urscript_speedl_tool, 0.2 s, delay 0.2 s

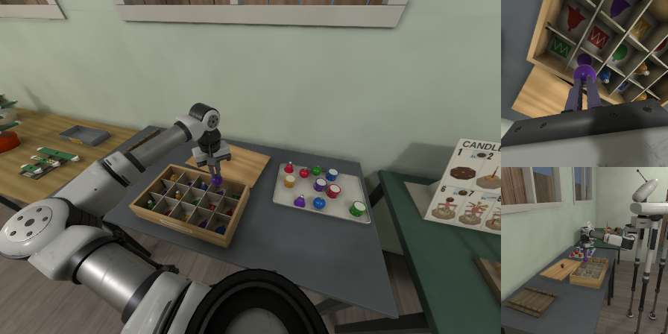R -128 447 423, -1 100 -1, -89 -1 -45, 9. Base. Camera 582, 0 70 72, 100 0 0

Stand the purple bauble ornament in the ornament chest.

speedl(in_tool([0.003, -0.003, 0.148, 0.00, 0.00, 0.00]), a=5)
rq_move(237)
set_base([0.000, 0.000, 0.00])
